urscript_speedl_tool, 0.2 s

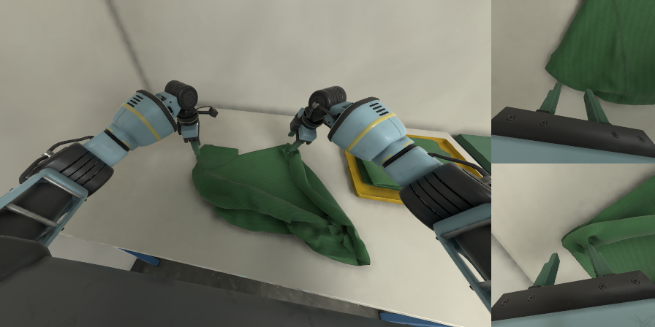R 178 417 480, -20 93 30, -8 29 -95, 55. L -188 438 467, 0 100 0, 16 0 -99, 44. Base. Head 9 49. Camera 487, 0 75 66, 100 0 0

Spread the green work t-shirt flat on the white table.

speedl(in_tool([0.001, 0.021, 0.034, -0.15, -0.19, 0.47]), a=5) # right
rq_move(129) # right
speedl(in_tool([0.004, 0.001, 0.054, 0.00, 0.00, 0.00]), a=5) # left
rq_move(154) # left
set_base([0.000, 0.000, 0.00])
set_head([0.00, 0.00])
